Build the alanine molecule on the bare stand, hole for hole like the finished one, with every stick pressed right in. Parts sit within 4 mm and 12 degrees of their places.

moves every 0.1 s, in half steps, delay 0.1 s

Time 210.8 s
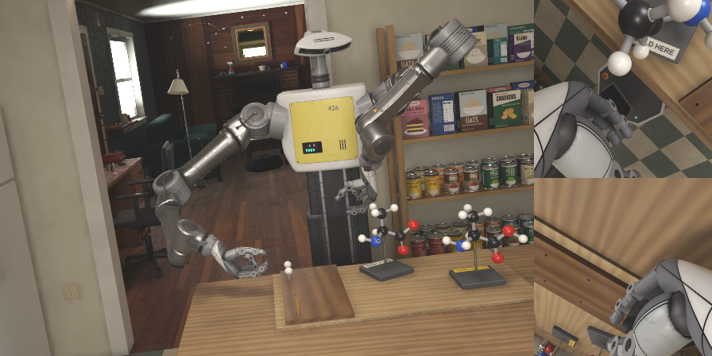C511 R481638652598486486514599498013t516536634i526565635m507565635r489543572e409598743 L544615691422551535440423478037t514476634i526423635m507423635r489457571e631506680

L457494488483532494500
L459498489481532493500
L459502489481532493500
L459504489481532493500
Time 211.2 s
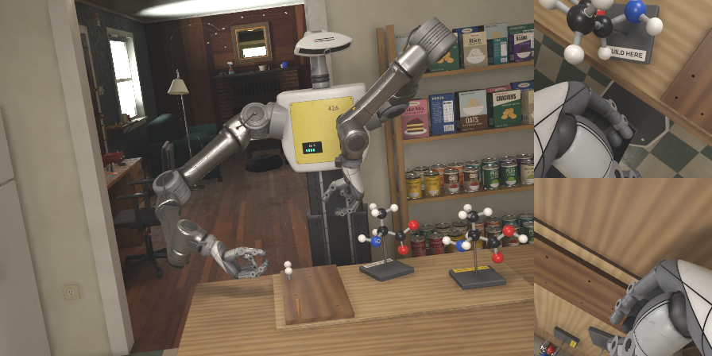C511 R481638652598486485514599498013t516536634i526565635m507565635r489543572e408598744 L536614688435561546433426503037t514476634i526423635m507423635r489457571e616503677

L461508489481532493500
L461512489481532493500
L461514489479532492500
L460516491479532492500e417498505
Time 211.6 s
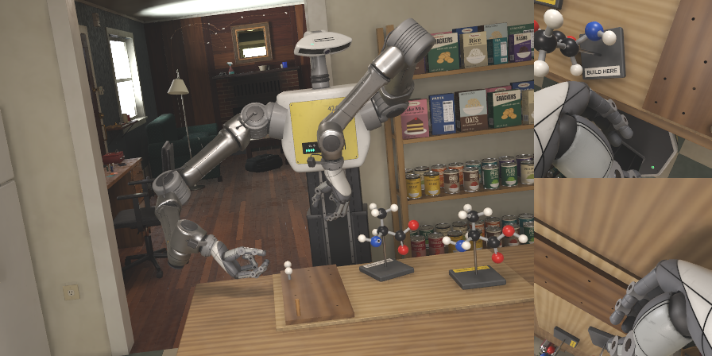C511 R481638652598486485514599498013t516536634i526565635m507565635r489543572e408598744 L527617686451570551433432529037t514476634i526423635m507423635r489457571e601502676

L462518492479532492500
L462520492479530494500
L462520492477530493500
L462522492477530493500
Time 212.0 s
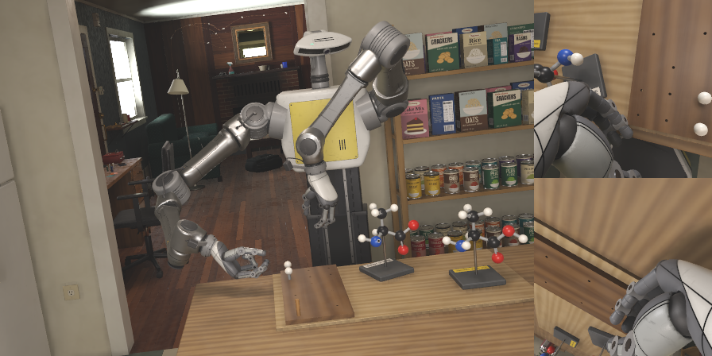C511 R481638652598486485514599498013t516536634i526565635m507565635r489543572e409598744 L519622683467580550439442554037t514476634i526423635m507423635r489457571e584502678

L464524493477530493500e434518509
L464524493476528495500e441520509
L466524493476528495500
L465524495474528494500
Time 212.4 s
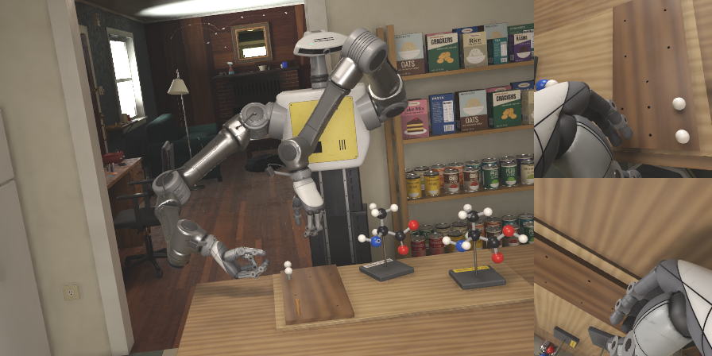C511 R481638652598486485514599498013t516536634i526565635m507565635r489543572e409598744 L512627681482589541450456575037t514476634i526423635m507423635r489457571e570504680

L464524495474528496500e447528510
L464526495474528496500e467550492
L465528495474528496500e479566481
Re500496494 L468532494474526496500e482572480
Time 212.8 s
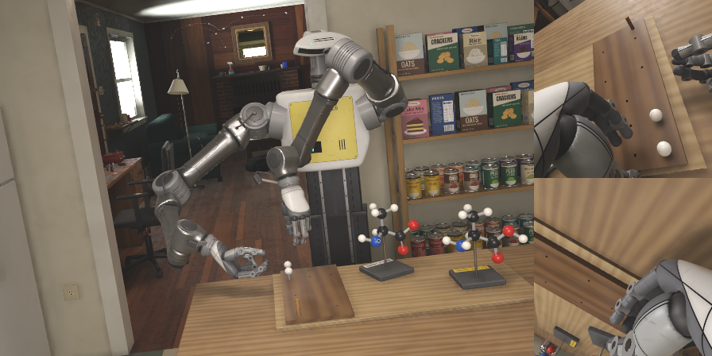C511 R481637652598486485514599498013t516536634i526565635m507565635r489543572e409598744 L504633679493596526467473590037t514476634i526423635m507423635r489457571e559510683

L471536497475522499500e480574484
R501496503 L477538500480518501500e487572484
L487538501487512499500e499570480
L495528502e507558481
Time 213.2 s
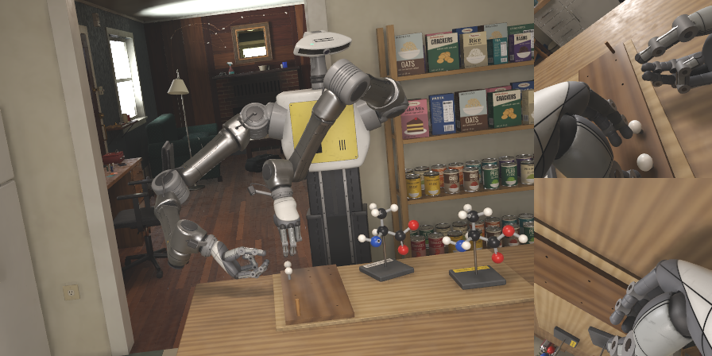C511 R481638652598486485514599498013t516536634i526565635m507565635r489543572e408597743 L498641677498599512481488597037t514476634i526423635m507423635r489457571e555524679

L501514503
L504504501499500502500
hold
hold
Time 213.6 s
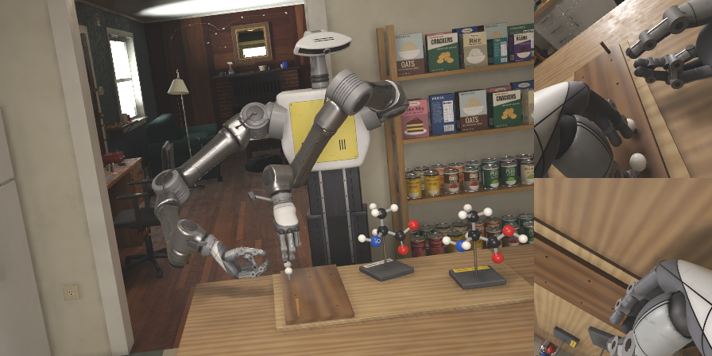C511 R481638652598486485514599498013t516536634i526565635m507565635r489543572e408597743 L497644677498599510482490598037t514476634i526423635m507423635r489457571e556531677

hold
hold
R504498500 L507498498
hold
hold
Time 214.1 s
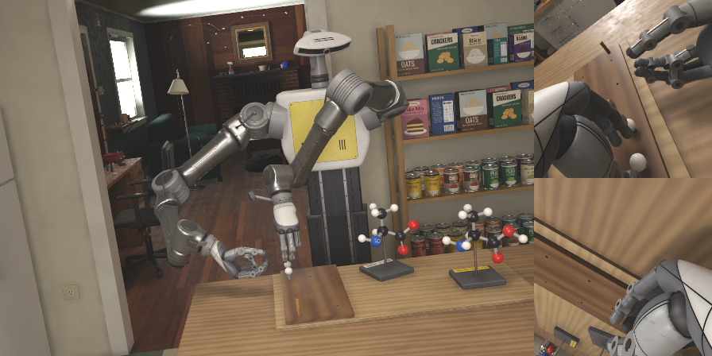C511 R481637652598486485514599498013t516536634i526565635m507565635r489543572e408597743 L498644677498599510482490598037t514476634i526423635m507423635r489457571e556531677

R504498501
hold
Lt500499500i500501500
L503508503t501496500i500504500m500504500e505524493
L502522505t501495500i500505500m500505500e509546488
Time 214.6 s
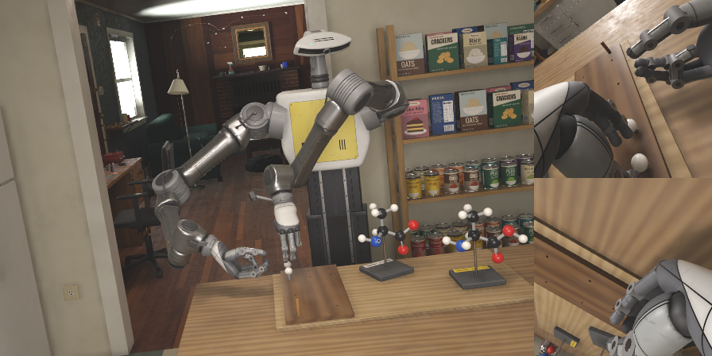C511 R481638652598486485514599498013t516536634i526565635m507565635r489543572e408597743 L498644677498599510482490598037t514476634i526423635m507423635r489457571e557531677

L502530505i500505500m500505500e509556488
L500528504t501497500i500505500m500505500e511550489
L500516504t500497500i500505500m500505500e504534495
Lt500497500i500505500m500505500e503516497
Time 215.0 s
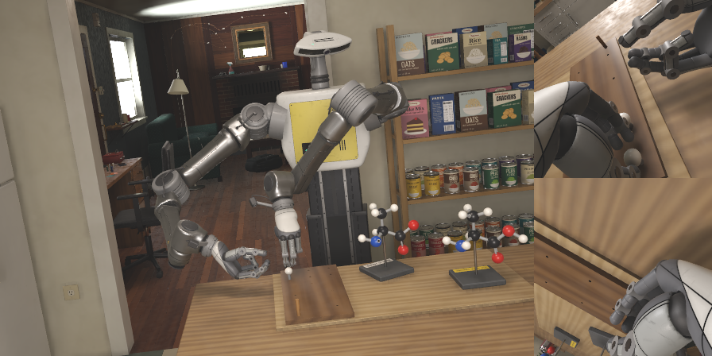C511 R481638652598486485514599498013t516536634i526565635m507565635r489543572e408597743 L498650677498599510482489598026t515471634i526429635m507429635r489457571e559540674

Lt500497500i500505500m500505500
L504498501t501497500i500505500m500505500
Lt501497500i500505500m500505500
Lt500501500i500506500m499500500
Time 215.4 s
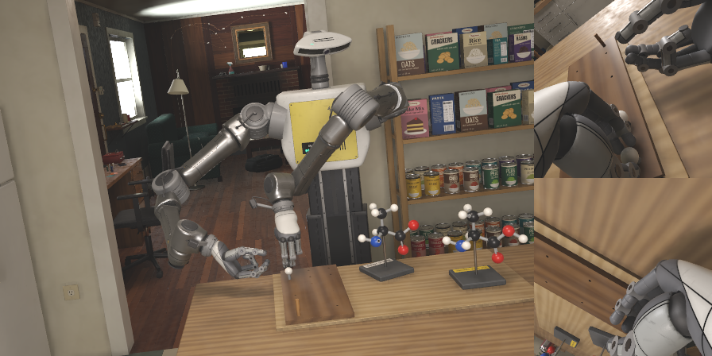C511 R481637652598486485514599498013t516536634i526565635m507565635r489543572e408597743 L498650678498599510482490598017t516468634i526435636m507435635r489457571e559542674

Lt500499500i500501500m500501500
Lt501493498i499502498m500503498r500500499
Lt501487497i499503498m500505498r500500497
Lt501491498i499503499
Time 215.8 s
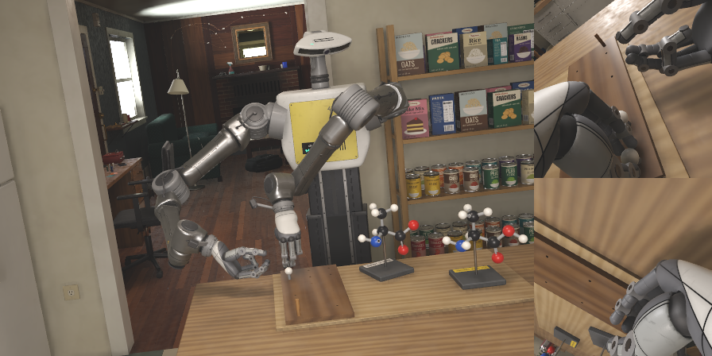C511 R481638652598486485514599498013t516536634i526565635m507565635r489543572e408597743 L498650678498599510482490598015t515468634i526437636m507436635r489457571e559542674

Lt501491498i499504499r500500497
Lt501491497r500500497
L502492501t501491497i499505498r500500497
L502484501t501491498r500500497e508504497
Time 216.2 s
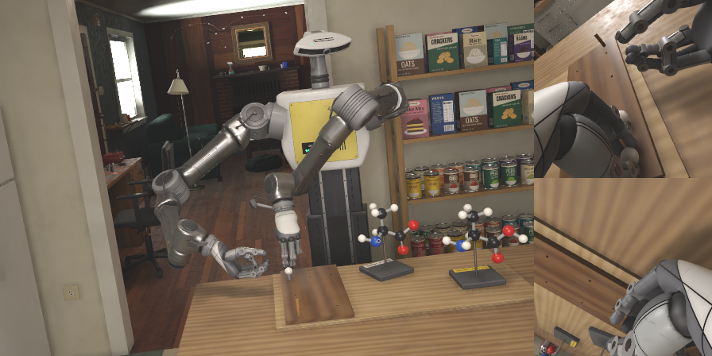C511 R481638652598486485514599498013t516536634i526565635m507565635r489543572e408597743 L498650678498599510482490598014t516467634i526437635m507437635r489457567e559542674

L503478503t500491498r500499497e515504493
L504474501e518506492
L512464492504498501500t500491498i499504499r500499497e541504482
L524458483511498504500t500491498r500499497e561494476
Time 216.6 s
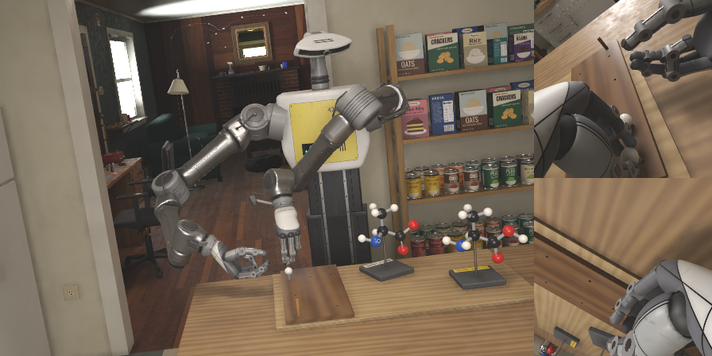C511 R481638652598486485514599498013t516536634i526565635m507565635r489543572e408598743 L498647677498599510482490598014t516467634i526437635m507437635r489456564e562542673

L543462467521496506500t500491498
L558472454529494509500t500491497r500499498
R512494507500502500500 L568478445532494510500t500490497i499505498m500505498r500498499
R527488514500506500500 L569484443535494509500t500490497
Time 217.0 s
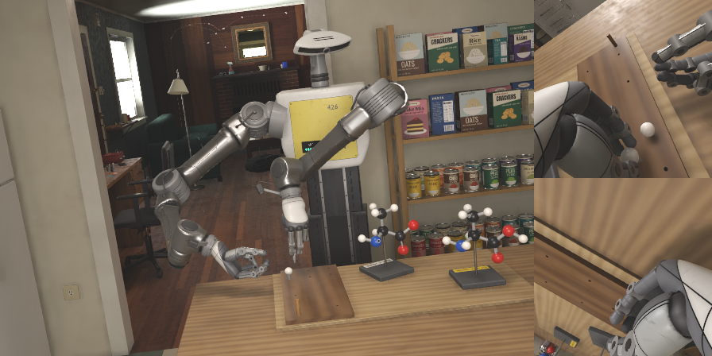C511 R481638652598486485514599498013t516536634i526565635m507565635r489543572e409597743 L505639671494597524480476595014t516466634i525437635m507437635r489455561e579539667

R548480527502514501500 L568486445535494509500t500491498
R565474538503518499500 L569486449535494509500t500491498e589496497
R584474543503522499500 L571486450533494508500t500491498e577498501
R597478543504526500500 L571486448532492510500t500490497
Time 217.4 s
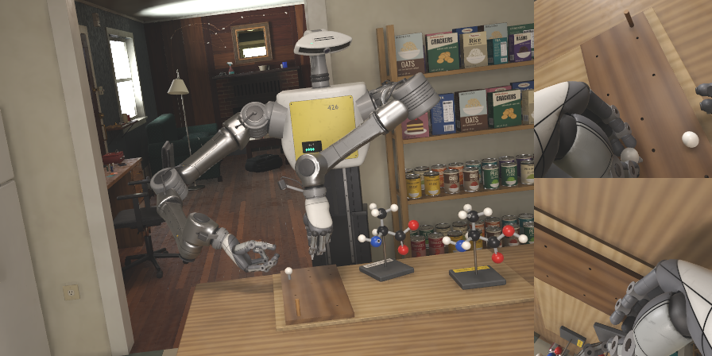C511 R490634656596486477513599498013t516536634i526565635m507565635r489543572e406596748 L519636660486587547478451585014t516467634i525437635m507437635r489453560e601538665

R604492536504530500500 L575490449534492511500t500488497m499505498
R605510523504532500500 L576492452535494509500t500487496i499506498m499506497
R589518513504526500500 L566494463528496506500t500487496
R564520507504520500500 L550494474521496506500t500488496
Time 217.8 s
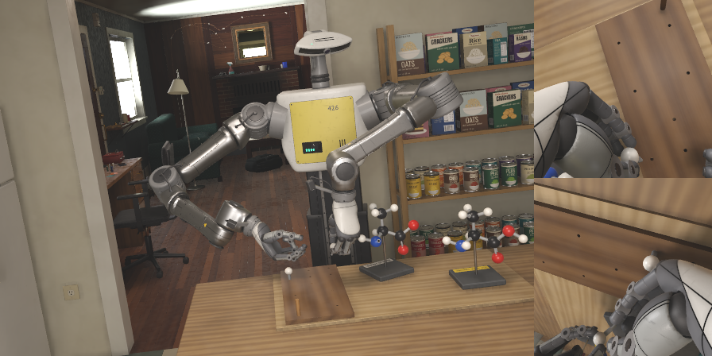C511 R511633662589487456513599498013t516536634i526565635m507565635r489543572e405594745 L534633651477571566479430568013t516466634i525437635m506437635r489453560e617541666

R552518505504516500500 L539494483516498504500t500490497i499505499m500505498
R550516504503514499500e546396370 L536496484515498501500t500492498i499504499m500504499
R559514503504516500500e574400361 L546496481518498503500t500491498
R575518505506524500500e604434368 L563496475525496507500t500491497i499505498
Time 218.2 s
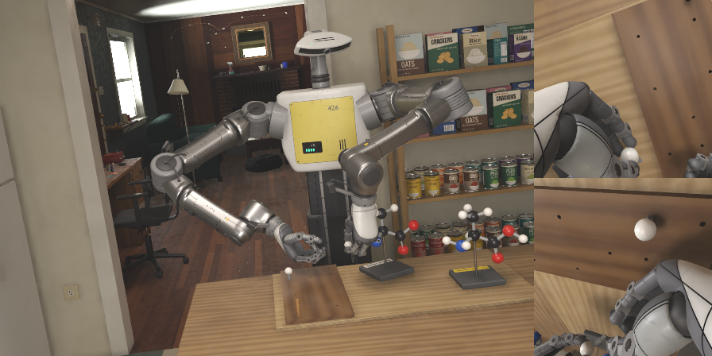C511 R523637662582486445515599498013t516536634i526565635m507565635r489543572e412578724 L543632646473561574480421558013t516466634i525437636m506437635r489453560e622544667

R588512506506532502500 L578494470531494510500t499491498
R596504511507536503500 L582496471533494508500t499491498i500504499m500504498
R592496516507534503500 L575494473531494508500t499490497i499505498m500505497
R579490517506528500500 L559494480527494508500t500488496
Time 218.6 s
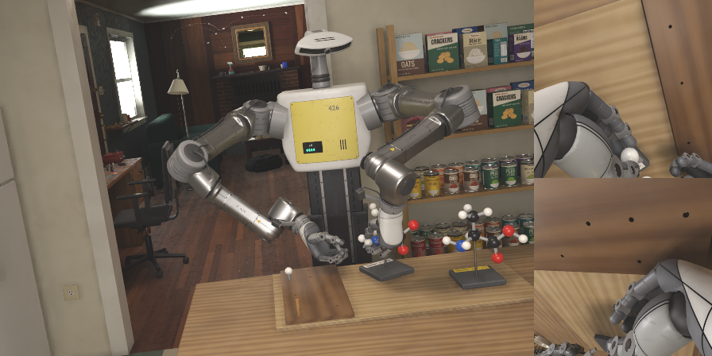C511 R540639662569488429515599498013t516536634i526565635m507565635r489543572e434570700 L557631640467542584483409539013t516467634i526437635m506437635r489453560e627551668

R563488515504522500500 L542494486521496506500t500487496i499506498m500506497e479528494
R546488513504516500500 L529494492516498504500t500487496
R531490510503512499500 L517492494512500502500t499487496
L509496499506500500500t499487496
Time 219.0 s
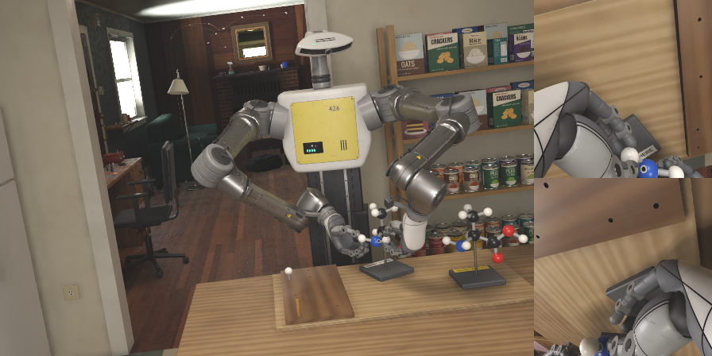C511 R553637664557491418514599499013t516536634i526565635m507565635r489543572e452574692 L568629636462526589487404523013t516466634i526437635m507437635r489453560e627556668

Lt499487496
Lt499487496
Lt499487496
Lt499487496
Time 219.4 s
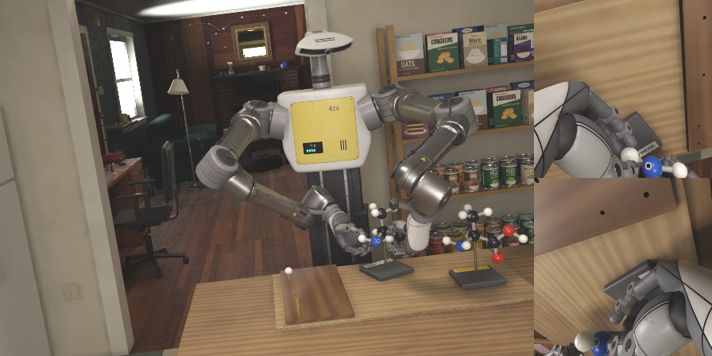C511 R555637664555491417514599499013t516536634i526565635m507565635r489543572e454575692 L569629635462523589487403520013t516466634i526437635m507437635r489453560e626557668

Lt499487496
L496498505t499487496
R497498503 L493498506t499487496
Lt499487496
Lt499487496
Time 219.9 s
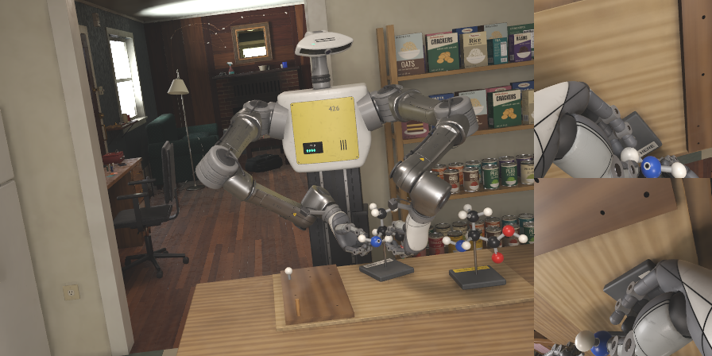C511 R555637664555491417515599499013t516536634i526565635m507565635r489543572e454575692 L568629636462524589487403520013t516466634i526437635m507437635r489453560e626557668

Lt499487496
Lt499487496
R503498499 L500498506t499486496i498507498
R505496491 L498500512502498501500t499485496m500507498
R509494486 L497502518504498501500t499485496
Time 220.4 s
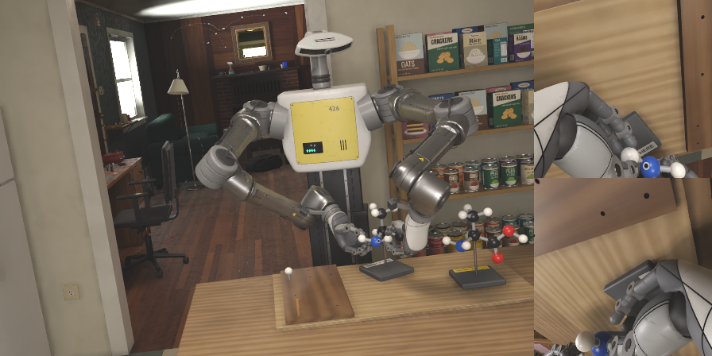C511 R555637664555491417515599499013t516536634i526565635m507565635r489543572e454575692 L568629636462524589487403520013t516466634i526437635m507437635r489453560e626557668

R512494485 L497504520t499488497m499506498
R509496486e511488494 L497504518502500501500t499490497i499506498
R505496491 L498502516501500503500t499490497
R504498495 L497502514t499490497i499505498m500505498
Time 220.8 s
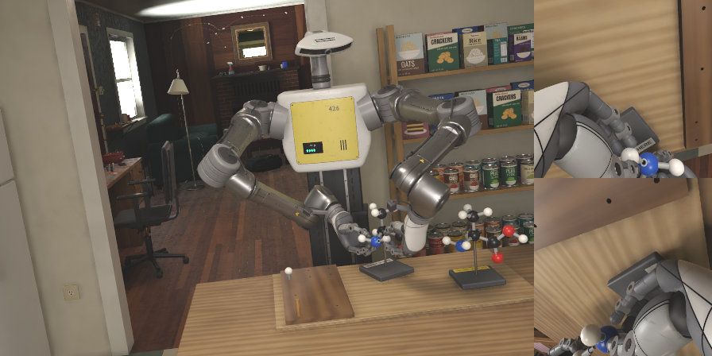C511 R557636661555491417515599499013t516536634i526565635m507565635r489543572e456574691 L568630639461522590487402518013t516466634i525437636m506437636r489453560e628557669

R503498499 L496500511t499490497
R500496500 L495500509t499490497
R500496500 L495500509t499490497
R501496498 L495500509t499489497
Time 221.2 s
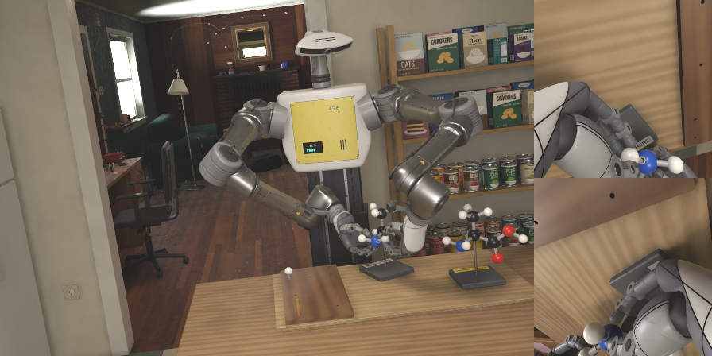C511 R558636660555491417515599499013t516536634i526565635m507565635r489543572e457573690 L567631641461521590488402518013t516466634i525437635m506437635r489453560e629557669

R501496496 L497500507t499489497
R501494496m499500501 L496500509t499488497
R502494494 L496500511t499487496i499506498m500506497
L494500510t499485495
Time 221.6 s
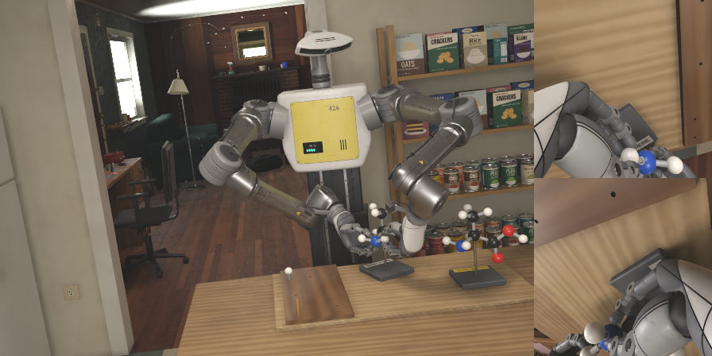C511 R558636659555492417514599500013t516536634i526565635m507565635r489543572e457572690 L567631642461521590488402518013t516466634i525437635m506437635r489453560e630557669

Lt499484495i499507498m500507497
Lt499485495
Ri500499501 Lt499485495
Rm501497499 Lt499485496
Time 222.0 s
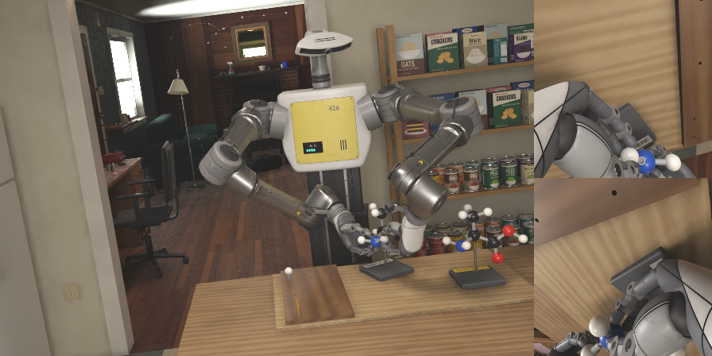C511 R558636659555492417514599500014t516536634i526566635m506567637r489543572e457572690 L567631642461521590488402518013t516466634i526438635m507437635r489453560e630557669

Rm501496498 L495498509497502497500t499485496
Ri499499500 L491494507491508490500t499485496
R499494497t500499501 L488490508488514487500t499484495
Rm500495498 L486490510488516487500t499484495
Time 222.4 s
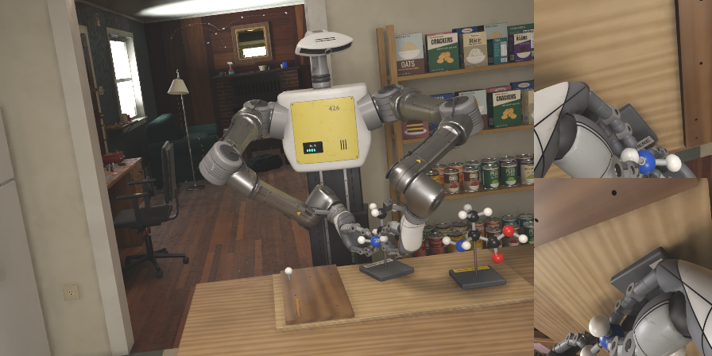C511 R558636659555492417514599500014t516536634i526565636m507567636r489543572e457572690 L566631642463524590486403521013t516467634i526438635m507438635r489453560e629556669

L488494508489512489500t499484495
Ri500499499m499494497 L492498510t499485495
Lt499485495
Rm499493497 Lt499485496
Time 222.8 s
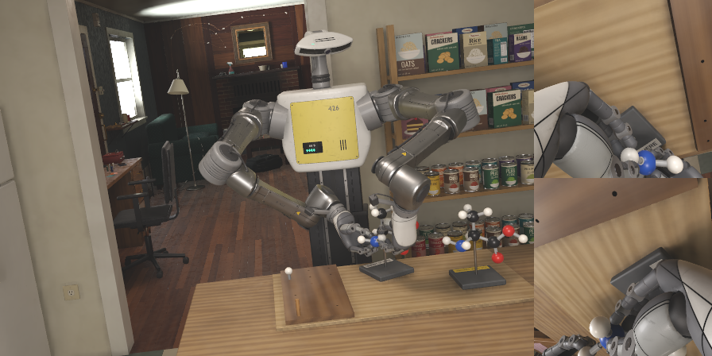C511 R558636659555492417514599500015t516535635i525565636m507568636r489543572e457572690 L565630642472533590481406529012t516466634i526438635m507438635r489453560e627552668

Rt500501499 Lt499485496
Rm500493497 Lt499485496
Rm500492497 Lt499484495
Lt500475491i498510496m499510495r500501501
R501492496t500502499m500495498 L498502512t501469487i497513494m499513493
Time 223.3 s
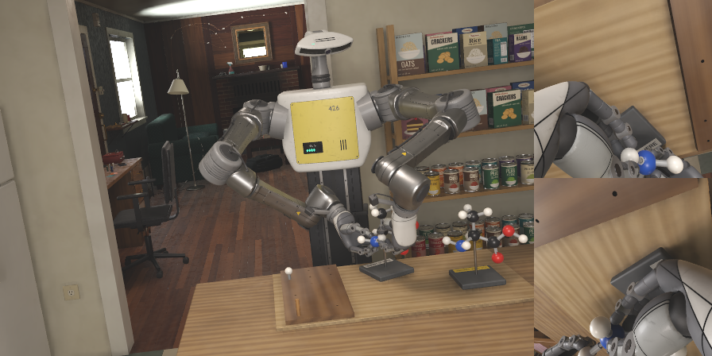C511 R558636659555492417514599500016t516535634i525565635m507567635r489543572e457572690 L565630642472533590481406529013t516467634i526438635m507438635r489453560e627552668

R502492494t501507498i500498499m500496498r500500498 L497504514t501469487i497514494m499514493
R503492493t501508498i500497499r500500497 L494504515t501469487r500500499
R502490490t501507498r500500497 L494506517t501469488
R502490488t500506499r500500497 L492506521t501469488
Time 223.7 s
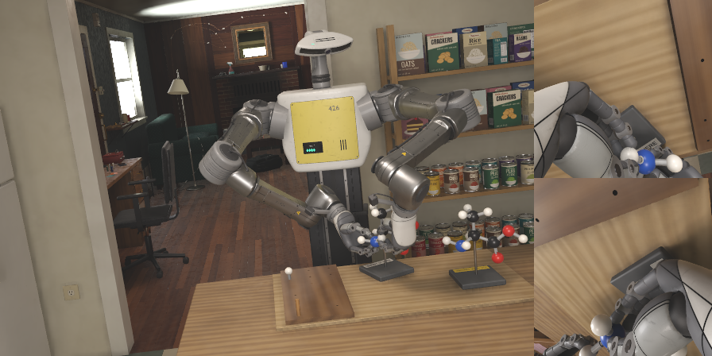C511 R558636659555492417514599500015t516537634i526566635m507569635r489543570e457572690 L565630643472533590481406529011t516465633i526438635m507438635r489454560e627552668

R503490486t500505499i499496499r500501498 L493508523t501469488
R504488484t500505499i499496499 L493508523t503469487i497515494m499515493
L493506519t503469487
R503490486t500505499 Lt503469487
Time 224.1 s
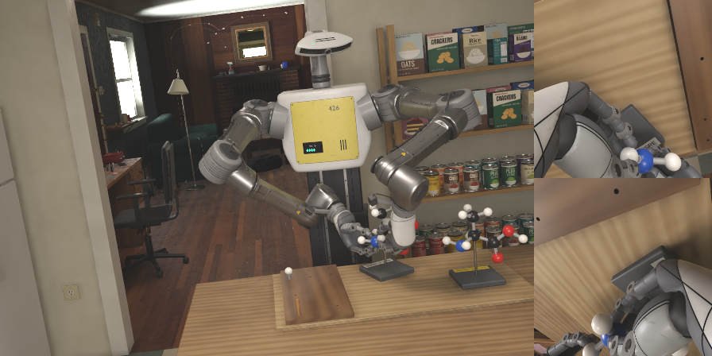C511 R558635658555493417514599501015t516537633i526567635m507570636r489544567e457571690 L564630644472533590481406529011t516466634i527439635m506438634r489454560e628552668

R502492490t500505499 L494506517t503469487
R500496496 L496504511t503469487
R497500503 L497502507t503469487
R496502509 L499498504t503469488
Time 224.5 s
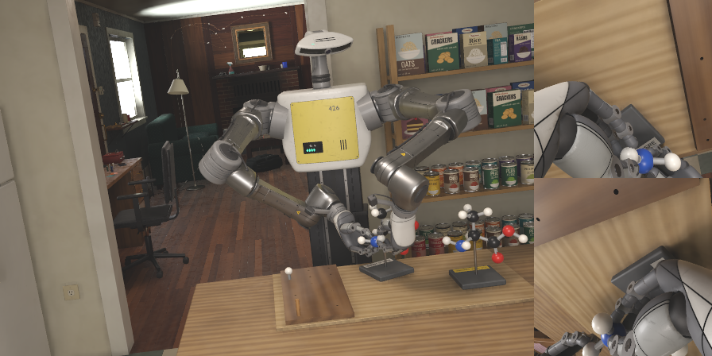C511 R558635659555492417514599500015t516538634i526567635m507570636r489544567e457572690 L564630644472533590482406529010t516465633i527439635m506438635r489454560e628552668

R496502511 Lt503470487
Rt500506499i499498500m499496499 Lt503470488
Rt500504499i500499500 Lt503470488i495515494
Rt500502499m500499500r500500499 Lt503470488m500516492
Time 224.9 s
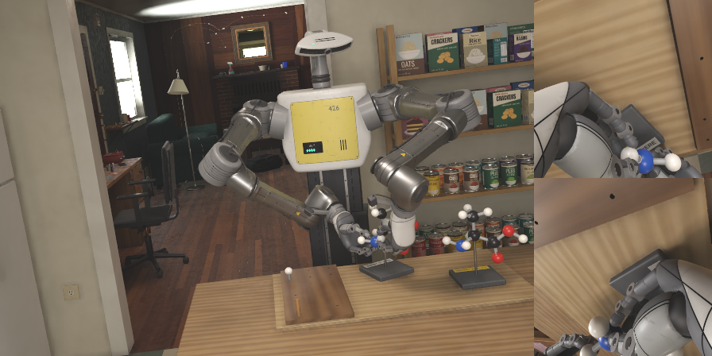C511 R558636660555491417515599499007t517541633i525563635m507565634r489544567e457573690 L564630644473533590482406529010t516465633i527439635m506438635r489454560e627552668

Rt499499500r500501498 L499498504t503471488
R499500504t499498500i500501500m501500500 L503500503503498503500t503473489i497515494m500515492
R496500505 L506504502509492510500t502475490i497514495m499514493e499516502
R495498507t499500500 L509508504514488514500t502479493i498511496m499512494
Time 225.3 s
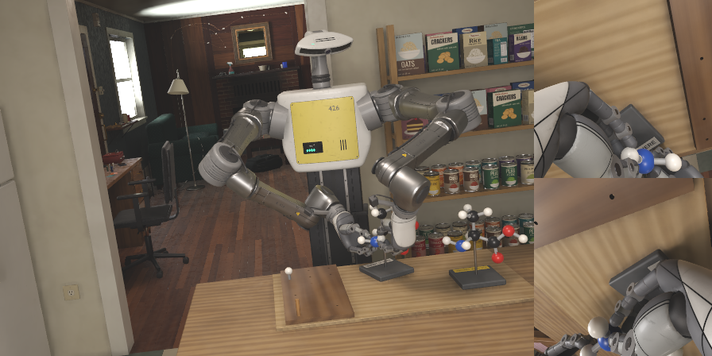C511 R558636660555491417515599499007t517540633i525563635m507564634r489545565e457573690 L565630643471531591483405527011t516465634i526438635m508437635r489454560e628553668

Rt499496501i500502501m500501501r500499506 L509508504514486514500t502480493i497510496
R498500506 L507506503511490511500t501483495i498509497m499510495
Rr500499505 Lt502482494
Lt501484495i498507497
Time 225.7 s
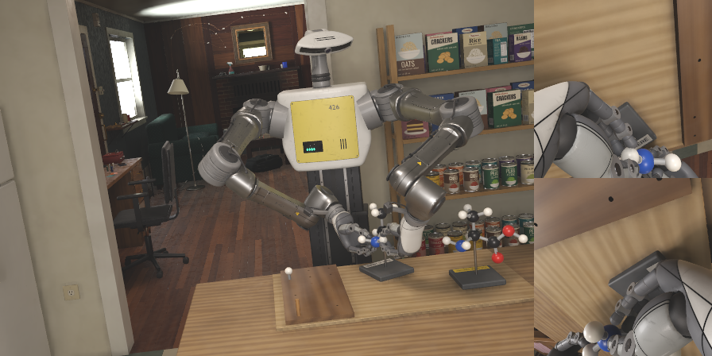C511 R557636661555491417514599499012t516537634i525565635m507565635r489544570e456573691 L566632643461520590489402517012t516466634i526439635m507437635r489454560e630557669

Lt501484495m499509496
L497498503502500501500t501485495
L497500503507500505500t501485495i498507498
L497500503512498509500t501485496
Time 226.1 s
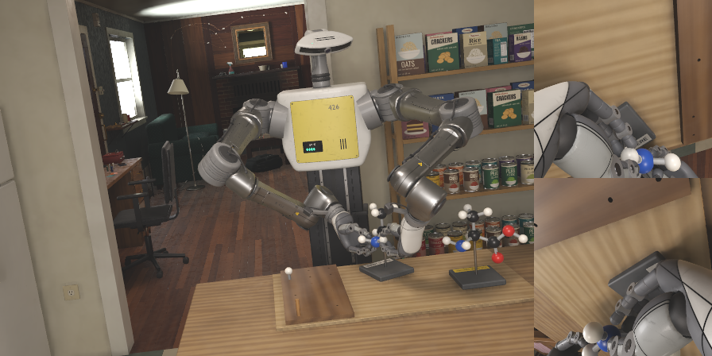C511 R557636661555491417515599499013t516536634i525565636m507565635r489544571e456573691 L566632643461519590490402516012t516466634i526438635m506438635r489454560e630558669

L494502504511498511500t501485496
L494500504510500508500t501485495
Lt501485495m500508496
L497496503499500497500t501485495
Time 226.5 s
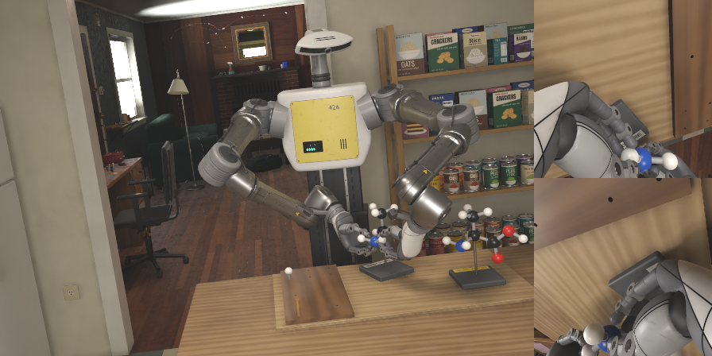C511 R557636660555491417514599499013t516536634i525565636m507565635r489544571e456573691 L565632643460509591496400509012t516466634i526439635m506438635r489454560e627562669

L499494504494502493500t501484495m500509496
L499494502493504491500t501484495
Lt501485496
L497496503t501485496
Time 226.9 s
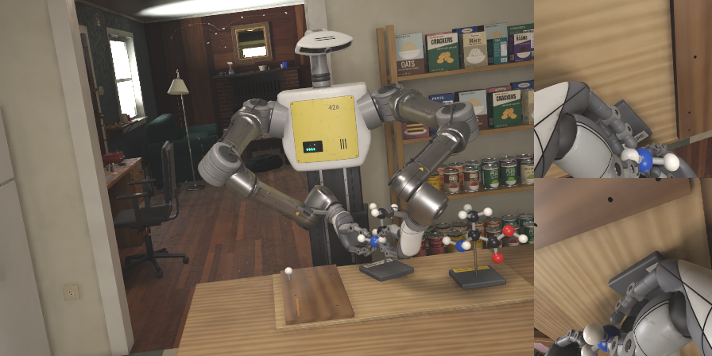C511 R557636661555491417515599499013t516536634i525565636m507565635r489544571e456573691 L565632643462514591492401512012t516465634i526438635m507437635r489454560e627561669

Lt501485496
Lt501485496
R499498504 Lt501487496i499506498m500508496
R494500510 Lt500495498i499502499m500503498
R486502520 Lt500501500i500499500m500499500
